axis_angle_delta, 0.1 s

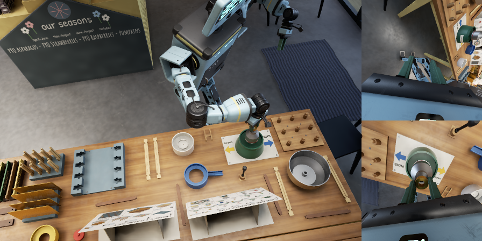R 484 -199 210, 1 0 -100, -17 -99 0, 31. L 301 406 217, 17 -53 -83, -3 -84 54, 42. Base. Camera 773 -984 1469, -41 38 -83, 76 64 -8

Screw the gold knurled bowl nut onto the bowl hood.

right position: 0.0 0.1 -0.5; rotation: -0.99 0.13 0.00 0.4; gripper: 2.6
left position: 0.0 0.0 0.0
base: 0.0 0.0 0.0
